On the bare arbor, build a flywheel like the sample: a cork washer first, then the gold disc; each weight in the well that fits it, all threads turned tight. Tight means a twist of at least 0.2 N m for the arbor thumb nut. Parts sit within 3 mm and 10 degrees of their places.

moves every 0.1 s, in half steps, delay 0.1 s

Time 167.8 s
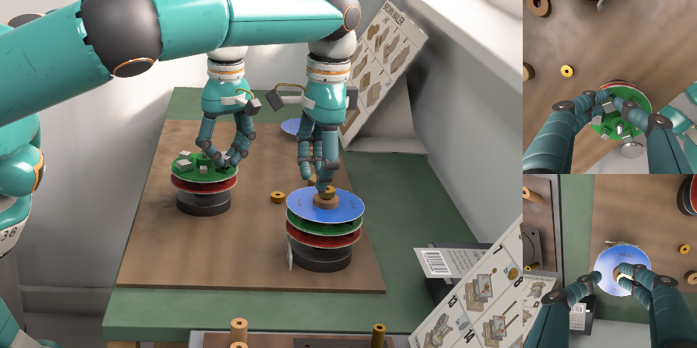C526 R524602464501600500478500598023t500480646i512520646m488519646e464543419 L489616505503600504420504440007t500513645i512492645m488486646e469563575

L500508500
L500508500
L500506500
L500504500
hold
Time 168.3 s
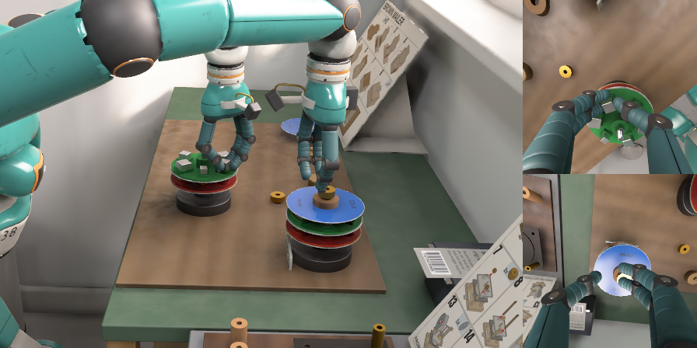C526 R524602464501600500479500598023t500480646i512520646m488519646e464543419 L489618505503600504420504440007t500513645i512492645m488486646e469564575

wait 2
L500500500t500499500m500503499
Lt500501500m500501500
Lt500502500i500498500m500498500
Lt500503500i500497500m500497500
Li500496500m500497500
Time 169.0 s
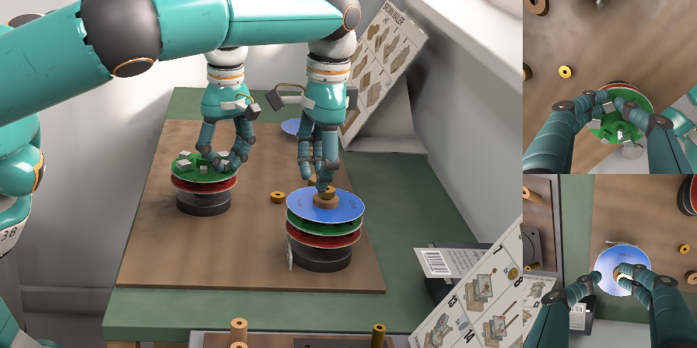C526 R524602464501600500478500598023t500480646i512520646m488519646e464543419 L489618505503600504420504440010t500515645i512491645m488485647e469564575

L500496500i500496500
L500484500t500501500i500495501m500499500
L500470500t500501500i500495501
L500462500t500501500
L500462500t500501500e495476497
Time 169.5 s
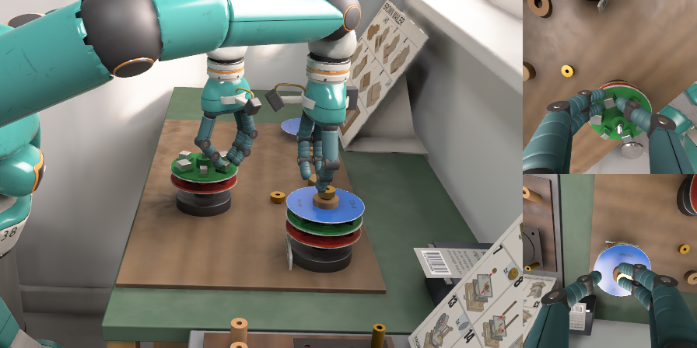C526 R524602464501600500478500598023t500480646i512520646m488519646e464543419 L489614505503600504420504440016t500517645i512485646m488483647e469562575

L500476500
Li500499501
hold
hold
L487496504
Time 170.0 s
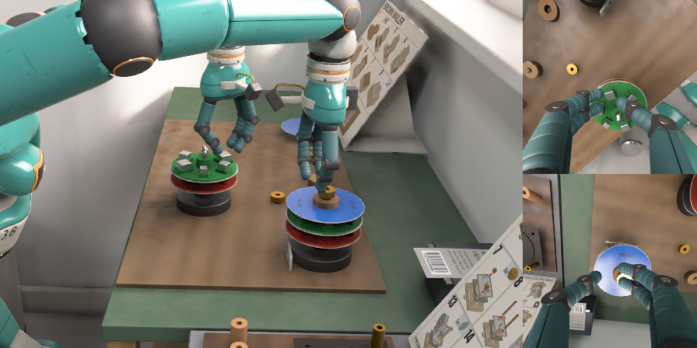C526 R524602464501600500478500598023t500480646i512520646m488519646e464543419 L489609505503600504420504440018t500518645i512483647m488483647e468559575

L469492507498500501500
L447486511497500503500
L431486514497500503500
L429492514497500503500
L437502514497500503500
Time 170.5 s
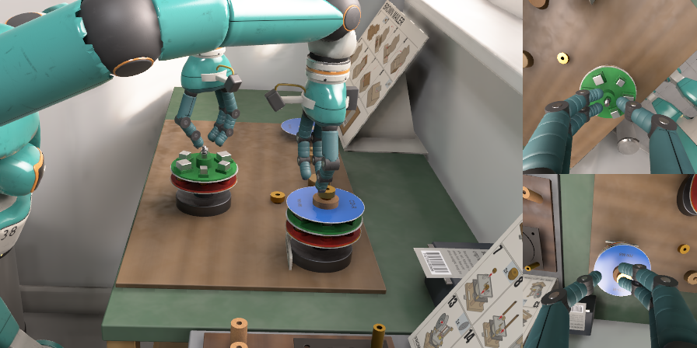C526 R524602464501600500478500598023t500480646i512520646m488519646e464543419 L479607507502600502420502440018t500518645i512483647m488483647e465558579

L455508511497500503500
L473510506
L488508501
hold
L500500500
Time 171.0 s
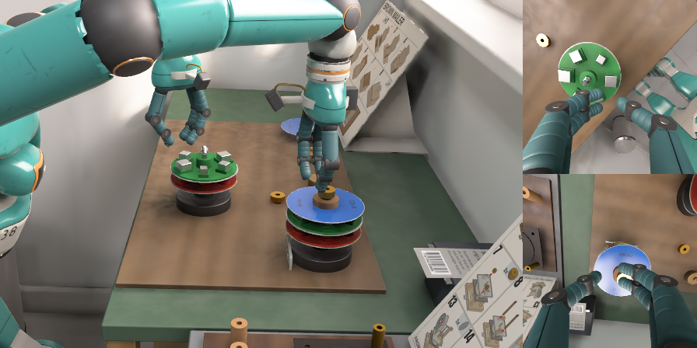C526 R524602464501600500479500598023t500480646i512520646m488519646e464543419 L468608510500600499420500440018t500518645i512483647m488483647e462558584

hold
L501498502t500505500i500496500m500496500
L507492510500496500500t500513500i500487500m500488500
L517488522500492500500t500521500i500479500m500480500e482492518
L529494544500484500500t500525500i500474500m500474500e470496532
L543504563500476500500t500527500i500472500m500472500e461506545
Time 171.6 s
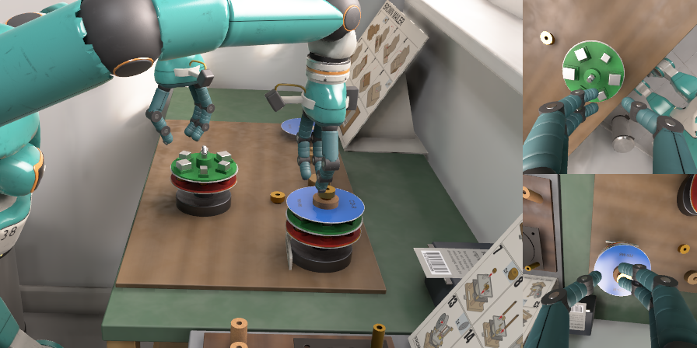C526 R524602464501600500478500598023t500480646i512520646m488519646e464543419 L470607512500600500422500438039t500529645i512473647m488473647e460557586

L554512578500472500500t500526500i500472499m500471499e454512551
L558514585500470500500t500528500i500472499m500474500e453512547
L558514587500468500500t500520500i500479499m500479499e455508540
L561512589502468499500i500487499
L561512589502468499500t500507499m500494500
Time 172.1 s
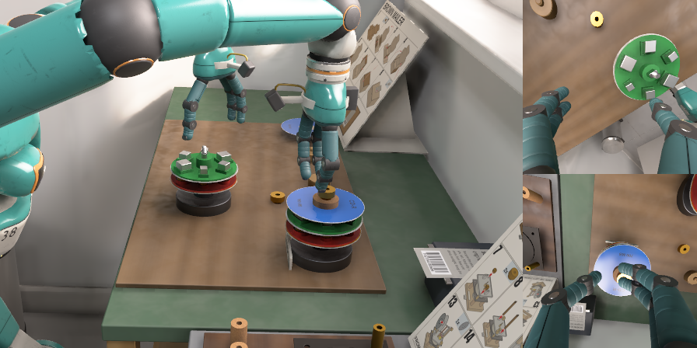C526 R524602464501600500478500598023t500480646i512520646m488519646e464543419 L484610532500600499440499420121t500570646i512431647m488432647e448560598

L561514589502466499500t500503499m500498500
L562514586500466500500
L562514586499468498500
L560520587501470498500
L558526585502470499500
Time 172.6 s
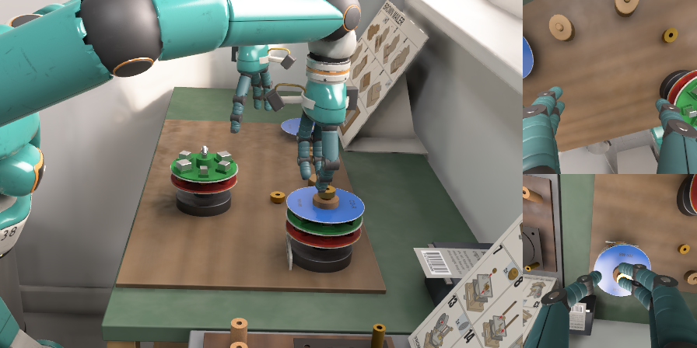C526 R524602464501600500478500598023t500480646i512520646m488519646e464543419 L500613556500600499467499405126t500575645i512426646m488426647e442562603

L557530583502468499500
L560530585502468499500
L560530585499468498500e518510491
L559530583499470498500e527508484
L559528583501470498500
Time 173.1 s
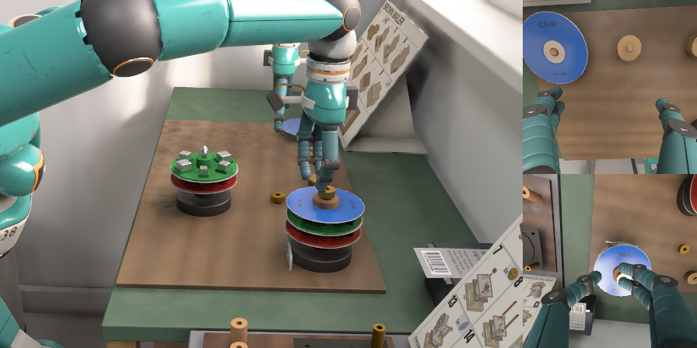C526 R524602464501600500478500598023t500480646i512520646m488519646e464543419 L517622582500600499499499400126t500575645i512426646m488426647e446566601

L556528578502472499500
L546524568502476499500
L538520554502480499500
L528512538501486498500
L519508522501492498500
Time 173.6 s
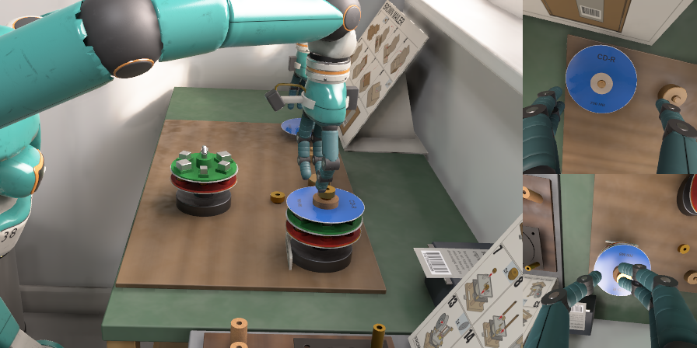C526 R524602464501600500479500598023t500480646i512520646m488519646e464543419 L529628599500600500520500402126t500575645i512426646m488426647e455570595

L509504510
L503502503500498500500
hold
hold
L499508498
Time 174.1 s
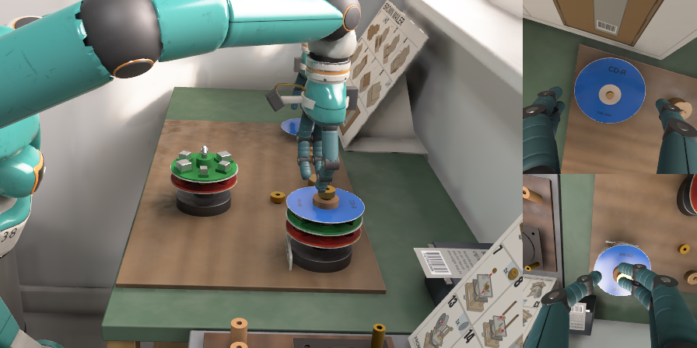C526 R524602464501600500478500598023t500480646i512520646m488519646e464543419 L532629602500600500525500403126t500575645i512426646m488426647e457572593

L499516498502500499500
L499526498
L500530500
L500526500
L500518500
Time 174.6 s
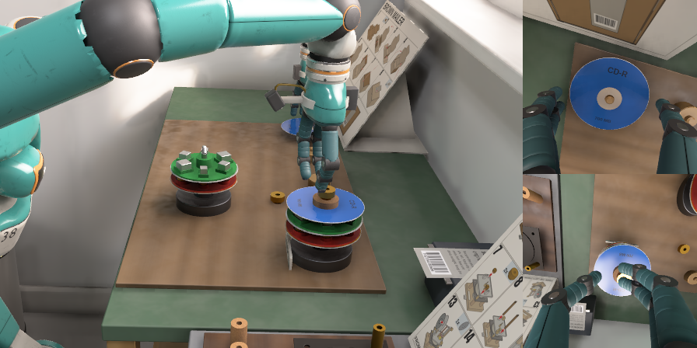C526 R524602464501600500478500598023t500480646i512520646m488519646e464543419 L532634602501600501525501403126t500575645i512426646m488426647e457574594

hold
hold
hold
Lt500490500i500509500m500508500
L500500500t500487500i500513500m500512500
Lm500511500
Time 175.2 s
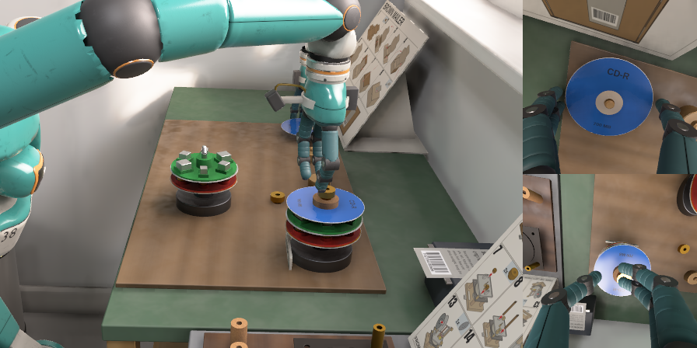C526 R524602464501600500478500598023t500480646i512520646m488519646e464543419 L532636602501600501525500403126t500573645i512428646m488428647e457575594

Lt500499501i500500501m500499500
Lt500496503i500501502m500500502
Lt500492504i500505503m500503503
L500492500m500505502
L500480500t500492501i500508502m500507501
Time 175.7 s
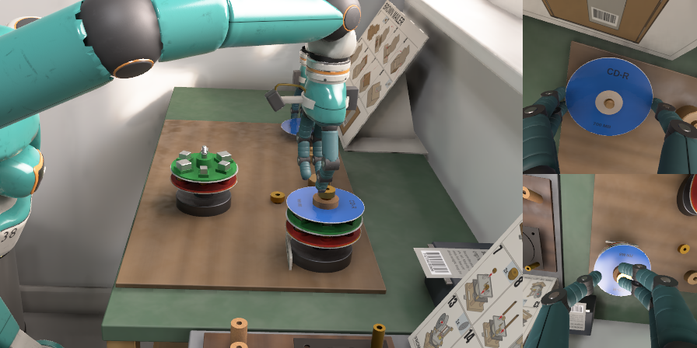C526 R524602464501600500478500598023t500480646i512520646m488519646e464543419 L532636602501600501525500403115t500565647i512434647m488434648e457574594

L496468493
L488462481m500506501
L476462461i500507501m500505501
L466466439
L455470423
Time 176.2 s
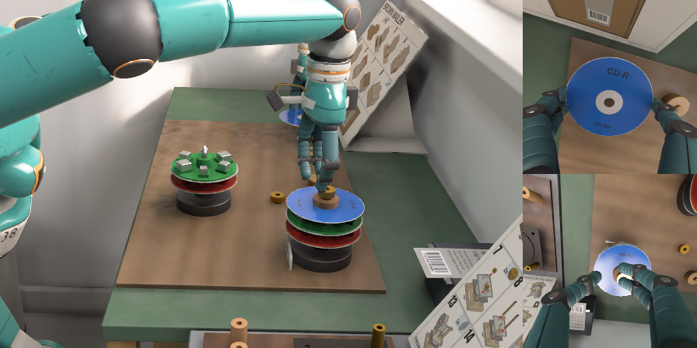C526 R524602464501600500478500598023t500480646i512520646m488519646e464543419 L528627596501600501525500403114t500566646i512435647m488435648e452569598

L450470414
L450468412
L450470412
L450470412e488478503
L448470413
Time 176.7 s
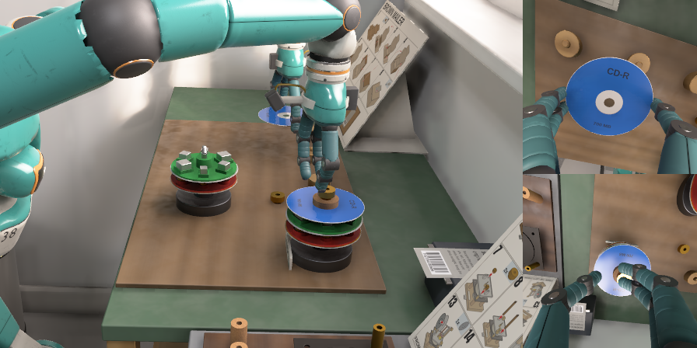C526 R524602464501600500479500598023t500480646i512520646m488519646e464543419 L516620575501600501525501403114t500566646i512435647m488435648e446565601

L448470413
L450476412
L449478410
R500500500 L449482410
L449484410
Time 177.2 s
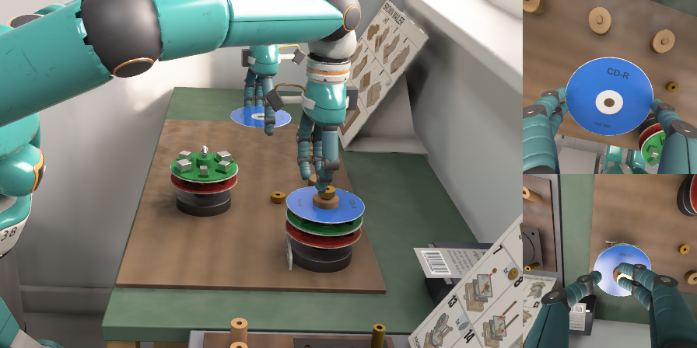C526 R524602464501600500478500598023t500480646i512520646m488519646e464543419 L502613552501600501525500403114t500566646i512435647m488435648e446562600

L449486410e526488476
L447486411e531488470
L447486409e537488462
L452486414e536486460
L457488421
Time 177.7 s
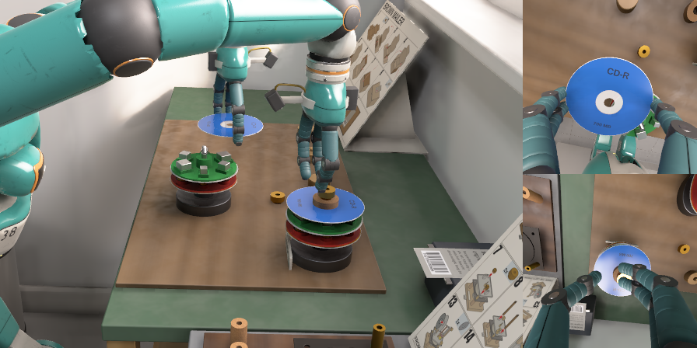C526 R524602464501600500478500598023t500480646i512520646m488519646e464543419 L487608525501600500525500403114t500565646i512435647m488435648e456558590

L463494436
L472504452
L483512471498500501500
L494518485
L499518496
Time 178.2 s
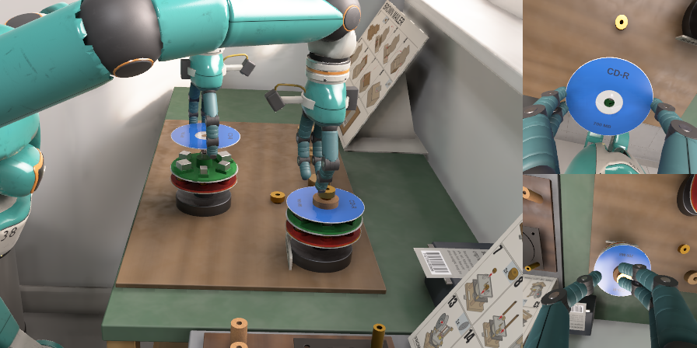C526 R524602464501600500478500598023t500480646i512520646m488519646e464543419 L479609511500600500525500403114t500565646i512435647m488435648e462558583

hold
hold
hold
L500502500
L498504499498500501500
L498506499
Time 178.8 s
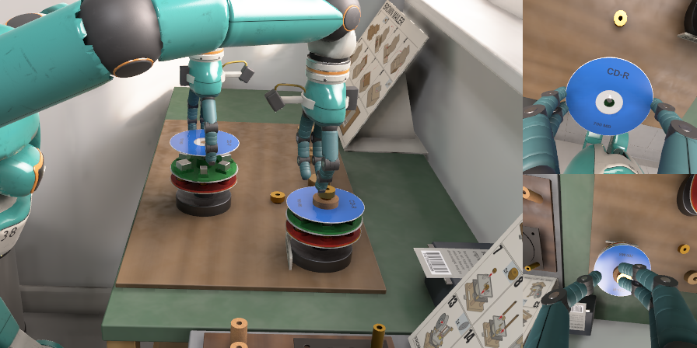C526 R524602464501600500478500598023t500480646i512520646m488519646e464543419 L479611511500600500525500403114t500565646i512435647m488435648e462558584

L500508500
L500512500
L500512500
L500512500
L500510500
